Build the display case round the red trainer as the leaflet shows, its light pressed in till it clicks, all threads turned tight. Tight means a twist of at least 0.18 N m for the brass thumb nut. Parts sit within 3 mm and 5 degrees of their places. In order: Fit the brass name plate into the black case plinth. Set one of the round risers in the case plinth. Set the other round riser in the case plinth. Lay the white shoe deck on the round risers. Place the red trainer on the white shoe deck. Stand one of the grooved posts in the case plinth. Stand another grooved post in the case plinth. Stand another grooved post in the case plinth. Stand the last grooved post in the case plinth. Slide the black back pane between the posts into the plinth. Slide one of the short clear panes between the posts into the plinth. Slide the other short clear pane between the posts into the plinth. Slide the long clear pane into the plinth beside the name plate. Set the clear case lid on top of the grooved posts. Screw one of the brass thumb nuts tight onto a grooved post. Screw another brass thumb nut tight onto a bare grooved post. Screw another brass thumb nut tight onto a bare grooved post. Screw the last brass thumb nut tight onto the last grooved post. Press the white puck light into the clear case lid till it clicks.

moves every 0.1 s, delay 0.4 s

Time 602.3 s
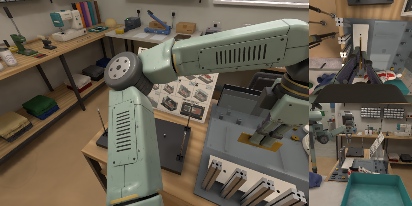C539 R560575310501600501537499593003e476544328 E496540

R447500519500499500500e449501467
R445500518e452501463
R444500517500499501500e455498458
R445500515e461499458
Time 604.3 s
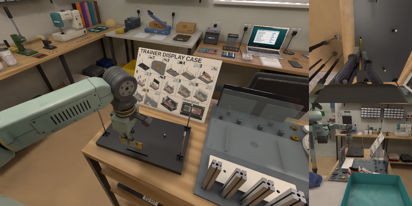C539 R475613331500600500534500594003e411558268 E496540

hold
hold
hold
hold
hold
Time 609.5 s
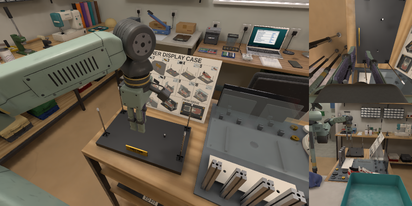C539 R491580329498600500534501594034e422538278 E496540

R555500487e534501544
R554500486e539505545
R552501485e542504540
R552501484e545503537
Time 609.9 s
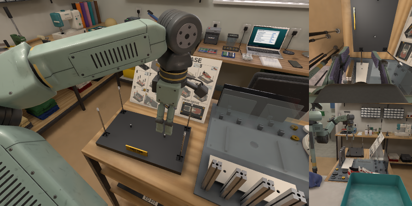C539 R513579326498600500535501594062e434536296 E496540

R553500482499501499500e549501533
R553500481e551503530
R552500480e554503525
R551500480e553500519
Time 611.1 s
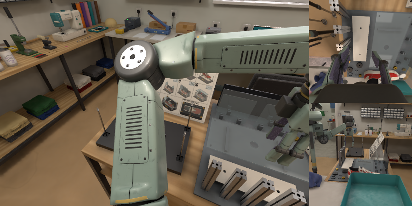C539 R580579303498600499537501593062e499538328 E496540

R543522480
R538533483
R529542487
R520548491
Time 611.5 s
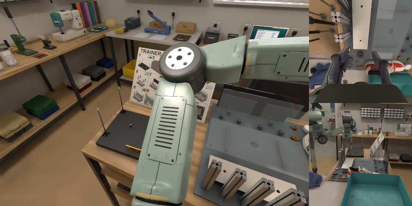C539 R599579294499600500538501593062e517538326 E496540

R512548495
R506544498
R503535500
R501523500
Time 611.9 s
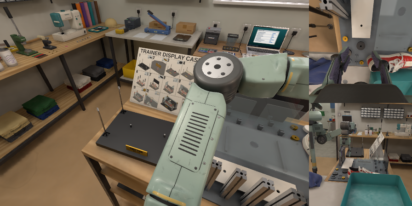C539 R616595286499600500538500593062e535545322 E496540

R500512500
hold
R500501501500500499500
hold
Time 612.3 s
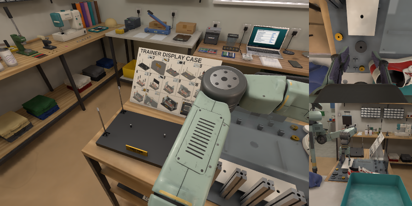C539 R619611285499600500538500593062e537551323 E496540

hold
hold
hold
hold
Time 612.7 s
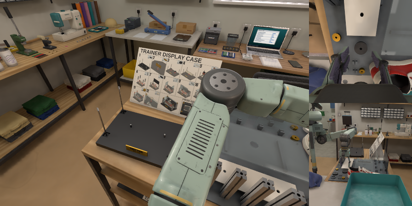C539 R619614285500600500538500592062e537552324 E496540

R500509500500501500494
R500518500
R501525500500500501500
R501525500
R500520500
R500512500
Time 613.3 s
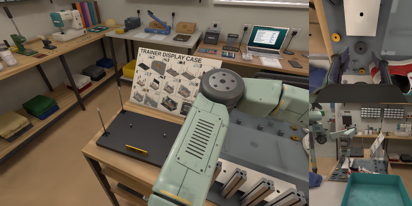C539 R619615285500600500538500592061e537552324 E496540

R500506500
hold
hold
R500499500500500500482
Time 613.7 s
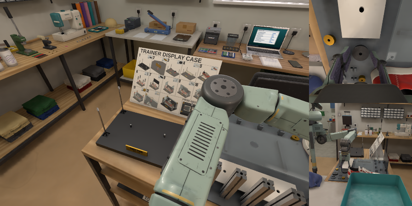C539 R619625285499600500538500592056e538557325 E496540

hold
hold
hold
hold
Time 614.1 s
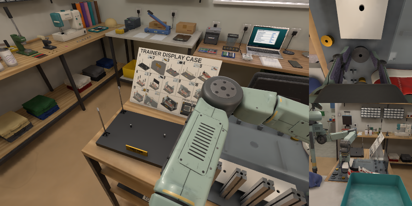C539 R619626285499600500538500592056e539558325 E496540

hold
hold
R500500500500500500490
hold
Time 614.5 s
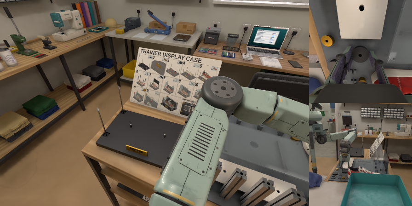C539 R619626285499600500538500592045e539558325 E496540

hold
hold
hold
R500488500
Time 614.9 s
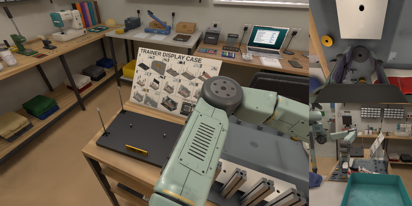C539 R619626285499600500538500592045e539558325 E496540

R499473501
R497459502
R494451504
R489446506
R484446509
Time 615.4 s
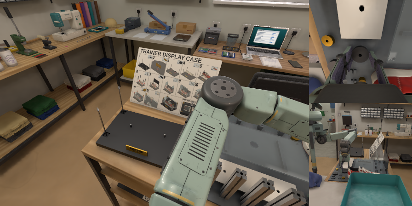C539 R619624285499600500539500592045e538557325 E496540

R477451512
R470456516
R462463520
R457472522e457494510
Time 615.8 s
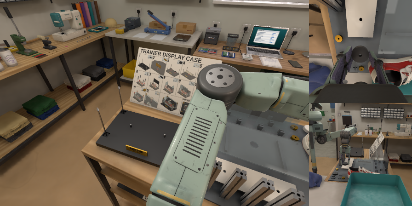C539 R616604287500600500538500592045e534547324 E496540

R453480524
R451487526
R450493526500500500500
R448497527
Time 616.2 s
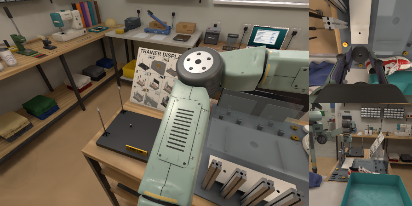C539 R604585293500600500538500592045e521539325 E496540

R449500526
R449501526
R449501526
R449501527e448509490
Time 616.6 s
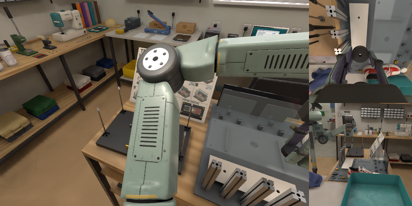C539 R581579305501600500538499592045e493541329 E496540

R449501527e446503483
R449501527e449504480
R449501526e451500475
R449501527e453500472
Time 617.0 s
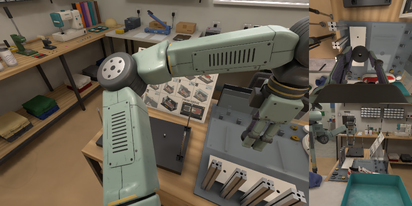C539 R562579314501600500539500592045e476545329 E496540

R449500526e457496468
R449500526e462499469
R449500526e466495467
R450500526e471499471
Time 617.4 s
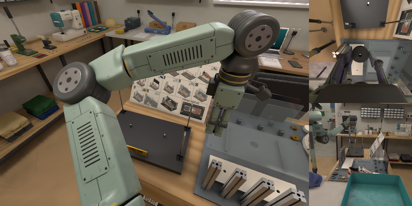C539 R540579326500600500539500592045e454547320 E496540

R450500526e476505476
R449501526e479498473
R450502526e482498475
R450502526e485503481
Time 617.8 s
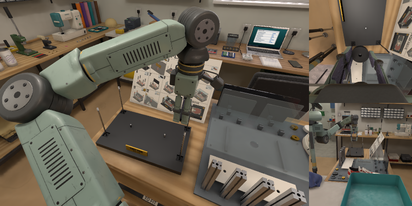C539 R518579337500600499539501592045e437546307 E496540

R450509526e487501481
R453516525e489502484
R456525523501500500500e488512488
R461534521
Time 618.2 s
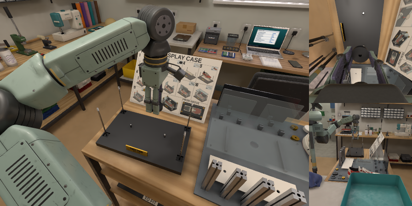C539 R493579349500600499539501592045e426547294 E496540

R470543516
R478549512
R488548507
R494542504
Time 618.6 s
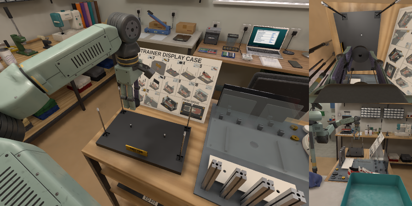C539 R473587359501600499539500592045e421551289 E496540

R498531502
R500518501
R501508499
hold
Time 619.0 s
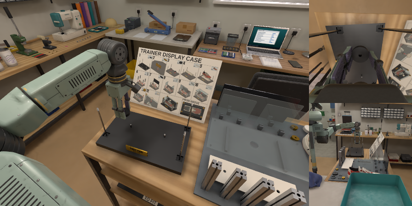C539 R465607363500600500539500592045e418562288 E496540

R500500500
hold
hold
hold
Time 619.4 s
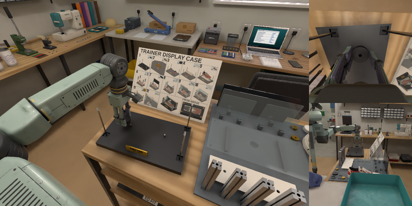C539 R465614364500600500539500592045e417564288 E496540

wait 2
R509503496
R517506493
R516507494
R509507496
R503505498
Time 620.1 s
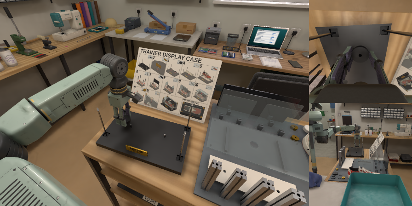C539 R465614364500600500539500592045e417564288 E496540

hold
hold
hold
R500500500
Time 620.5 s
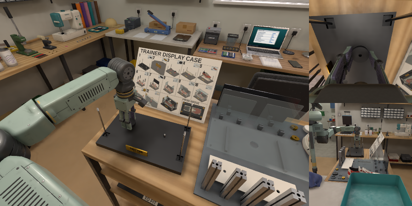C539 R471617361500600500539500592045e418565289 E496540

R500501500
R500502500
R500504500
R500505500
R500505500
R500505500
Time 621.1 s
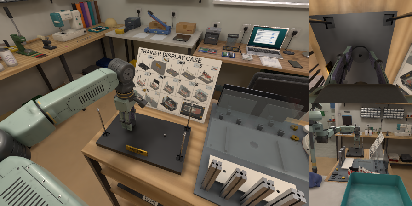C539 R470618361500600500539500592045e417566289 E496540

R500506500
R500506501
R500505501
R500504500
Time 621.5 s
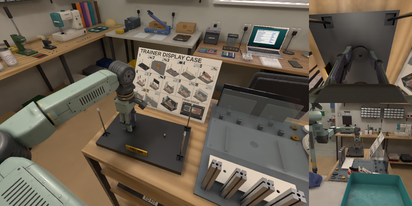C539 R470620361500600500539500592045e417567289 E496540

hold
hold
R500501500500500500513
hold
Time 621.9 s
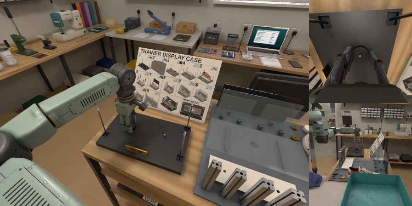C539 R470622361500600500539500592045e417568289 E496540

hold
hold
R500498500
R500488500
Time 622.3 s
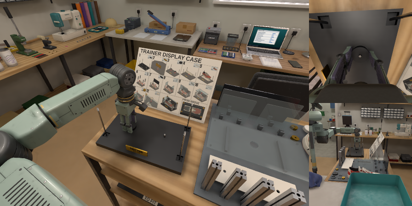C539 R470622361500600500539500592047e417568289 E496540

R500475500
R502461499
R505452497
R510449493
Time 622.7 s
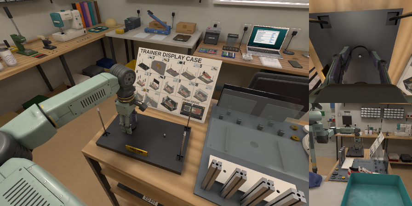C539 R471622361500600500539500592058e417568289 E496540

R515450490
R523453485
R529459481499499500504
R536467477
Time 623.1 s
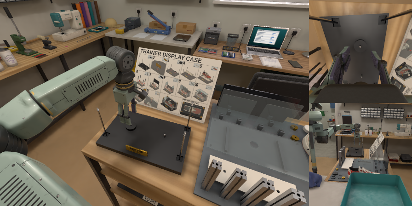C539 R472604360500600500539500592058e419560289 E496540

R540476474499499500500
R544484471500499500500
R546490470
R546496470500499500500
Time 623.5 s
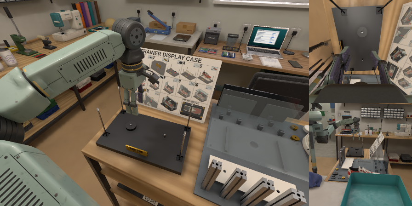C539 R485584352500600500538500593061e424547290 E496540

R546499470499498499500
R548500469e519492519
R547500469499499499500e522497525
R548501469e526502531
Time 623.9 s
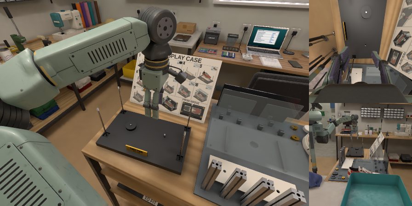C539 R501579342499600501537500593062e428541292 E496540

R546501470500499500500e529501530
R547500469e535501532
R547500470499498499500e539501532
R548500469e544505534
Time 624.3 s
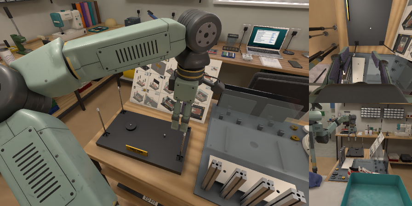C539 R521579328500600500535500594062e436537299 E496540

R547501469e548501528
R546500470500499500500e551501525
R547500470e557504524
R547500471500499499500e557504519
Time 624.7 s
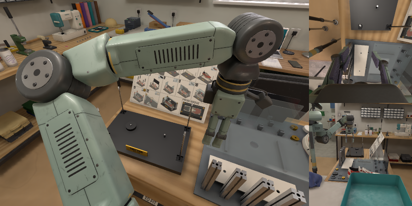C539 R544579314500600500533500595062e456537316 E496540

R546500471499499499500e558504514
R547500469e560502509
R546501470500499499500e557499502
R546500470500498499500e560504500
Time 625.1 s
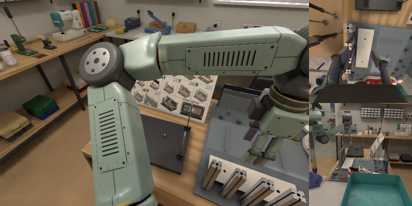C539 R561579303499600500532500595062e473537324 E496540

R547500470e559503495
R547502469500499500500e555498488
R546504470e552497484
R545509471500499499500e553511487
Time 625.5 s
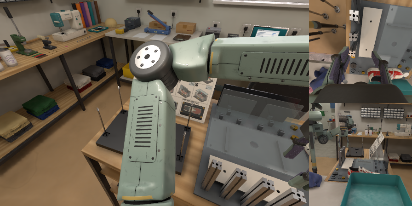C539 R581579290500600500530500595062e498537328 E496540

R543517473e549516487
R539528476500499499500e541515486
R535536478500499499500e535515487
R528544482
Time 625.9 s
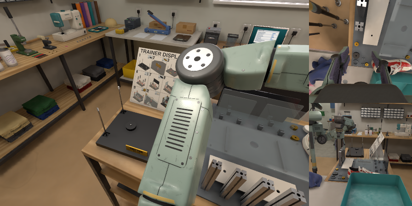C539 R601580276499600500528500596062e523538324 E496540

R519547488
R512547494500499499500
R506540498
R502529500
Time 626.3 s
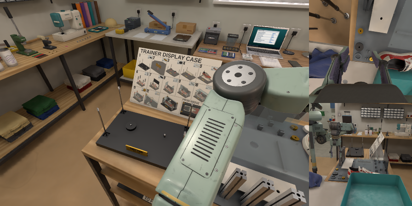C539 R617592266499600500527500596062e543544317 E496540

R501519500
R500509500
hold
hold
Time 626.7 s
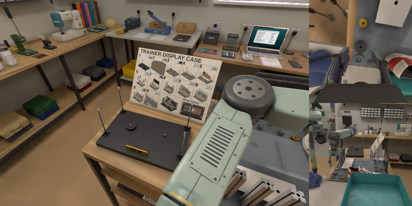C539 R622612263499600500526500597062e549553317 E496540

hold
hold
hold
hold
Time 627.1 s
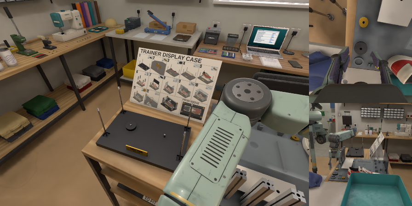C539 R622614263500600500526500597062e549554317 E496540

R501509501500500500494
R501518501
R500524500
R500525499
R500519500
R500511500
R500506500
